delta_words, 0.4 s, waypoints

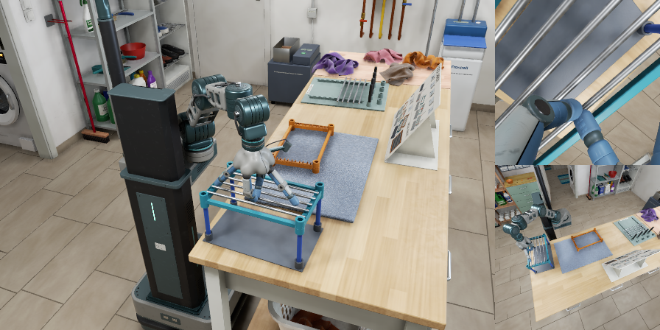R -8 737 976, 0 100 0, -43 0 -90, 0, tips 0 -7 158, 118 0 143, 0 8 158, -118 0 143. Base. Camera 1812, -2 55 84, 100 4 0

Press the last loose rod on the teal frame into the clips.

R left 3 down 20 near 6 tipaway 0t500510494i501500499m500485491r499500499 B500500500
